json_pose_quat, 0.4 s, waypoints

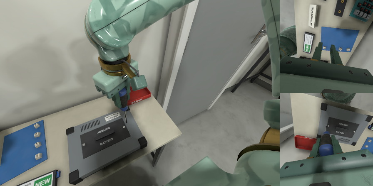R 395 -89 229, 2 -1 -100, -43 90 -1, 29. L 443 359 169, 1 -1 -100, 100 0 1, 24. Base. Camera 166 -36 504, 61 -31 -73, -45 -89 0
{"right": {"position": [0.395, -0.089, 0.229], "rotation": [0.009, -0.221, 0.975, -0.005], "gripper": 0.029}, "left": {"position": [0.443, 0.359, 0.169], "rotation": [0.006, 0.707, 0.707, -0.001], "gripper": 0.024}, "base": [0.000, 0.000, 0.000]}

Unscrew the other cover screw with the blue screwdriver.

{"right": {"position": [0.398, -0.098, 0.216], "rotation": [0.004, 0.223, 0.975, -0.004], "gripper": 0.000}, "left": {"position": [0.444, 0.360, 0.169]}}
